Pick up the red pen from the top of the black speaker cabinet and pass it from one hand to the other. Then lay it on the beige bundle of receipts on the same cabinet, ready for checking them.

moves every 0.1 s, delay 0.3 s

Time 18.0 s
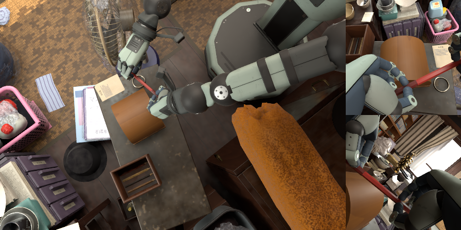C583 R470691302478586454450450429000t514528591i516544592m505536562r492534556e496623402 L486692287479577560556459573000t515471591i517455592m506463556r491465550e573615297

Rt501504497i501495497m500500498r500500497
Rm500500497
Rt501506497i501494497
Rm500500497r500500498
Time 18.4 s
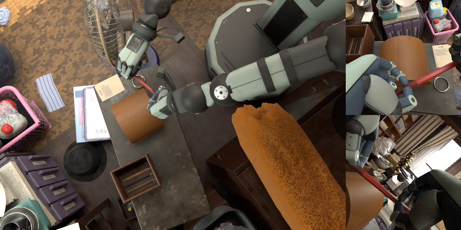C583 R470691302478586454450450429000t514529591i516544592m505536561r492534554e496623402 L486692287479577560556459573000t515471591i516455592m506463556r491465550e573615297

Ri501495497r500500498
Rm500500497r500500498
Lt501499499i500501499
Rm500500497r500500498 Lt500501500i500501500
Li500499500
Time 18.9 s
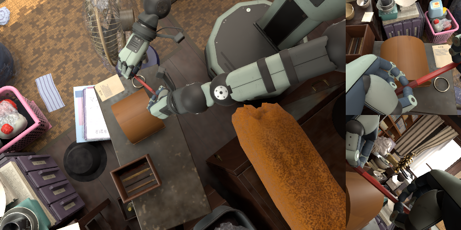C583 R470691302478586454450450429000t515528591i516544592m505537557r492534551e496623402 L486692287479577560556459573000t515471591i516455592m506463556r491465550e573615297

Lt500501500
Rm500501498r500501498 Lt500501500i500498500
Lt500502500i500498500
Lt500505500i500495500
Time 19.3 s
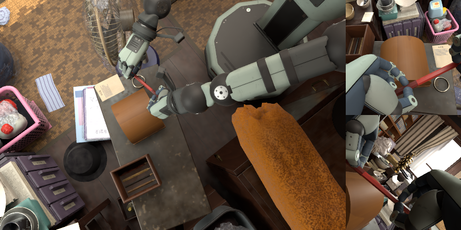C583 R470691302478586454450450429000t515529591i516544592m505537555r492534550e496623402 L486691287479577560556459573000t515472590i516455592m506463556r491465550e573615297

Lt500508500i499490500m500500503r500501503
Rr500501499 Lt499509500i498489500m500500504r500501504
Lt499505500m500500505r500501504
Lt499501500
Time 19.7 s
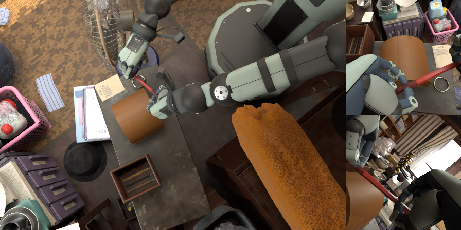C583 R470691302478586454450450429000t515529591i516544592m505538553r492535548e496623402 L486691287479577560556459573007t515476590i516449592m506463557r492465551e573615297

hold
R499501502500501499500 L501498499r500500501
R498501503500502499500 L504494494
R496501504500504498500e500502496 L511488485m500500501
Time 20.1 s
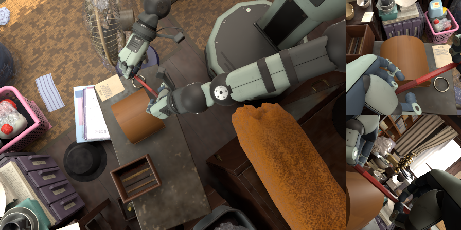C583 R470691302478586454450450429000t515529591i516544592m505538553r492536547e496623402 L486692287479577560556459573016t514481590i515441592m506464561r492466554e573615297

R494501506500507496500 L519482476
R491501509500511494500 L527480471
R489501511500514493500 L534482468
R487501511500515492500 L536487470
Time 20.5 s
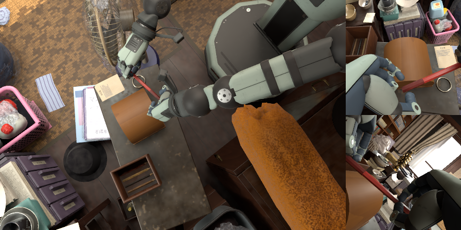C583 R468691303479587456444452432000t515529591i516544592m505538553r492536547e496623403 L490687281479577560556459573015t514480590i514441592m506464562r492466555e577611294

R486502512500516491500 L533491474
R485503512500516491500 L526494480
R485505512500517491500 L518496487
R486506511500516491500 L510499494
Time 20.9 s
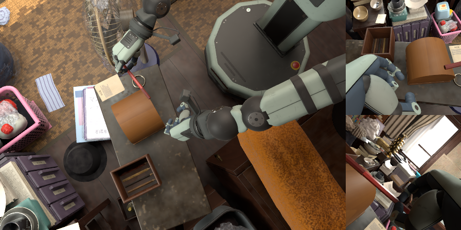C583 R464691307479589460429458444000t515529591i516544592m505538553r492536547e497622402 L503681269478577560556459573015t514480590i514441592m506464563r492466555e588605289

R486506510500516491500 L504499498499500500500
R486508510501516491500
R486510509501517492500
R487512508500517492500
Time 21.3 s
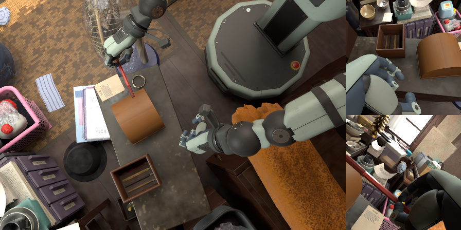C583 R457693312483592465411470466000t515529591i516544592m505538553r492536547e497623399 L510680264479577560556460573015t514480590i514441592m506464563r492466555e592604287

R487515507500516491500
R487519506500516491500
R487524504501516491500
R489531500501516492500
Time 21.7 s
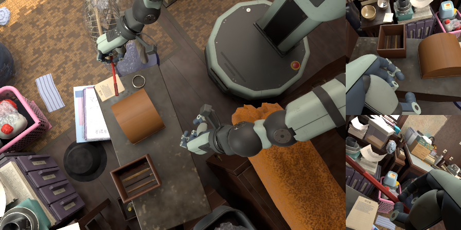C583 R452697315486594469403481486000t515529591i516544592m505538553r492536547e497626392 L510680264479578559556460573015t514480590i514441592m506464563r492466555e592603287

R492539495500514493500
R494541493500512494500
R496537493500509495500
R498528495500506497500
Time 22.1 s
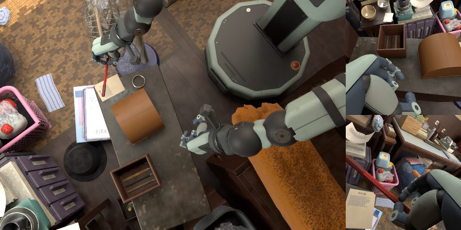C583 R447709315491596472401493509000t515529591i516544592m505538553r492536547e498635382 L510680264479578559556460573015t514480590i514441592m506464563r492466555e592603287

R500518497500503499500 L500500502
R500510499
R500504501500501500500
hold
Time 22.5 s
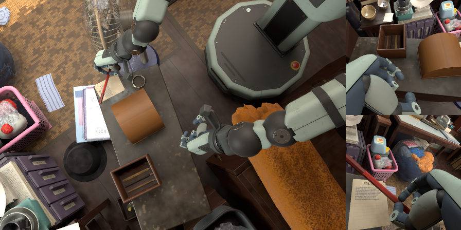C583 R446723312494596473402500521000t515529591i516544592m505538553r492536547e500645373 L510680264479578559556460573015t514480590i514441592m506464563r492466555e592603287

hold
hold
R500502501
R500504501501500500500
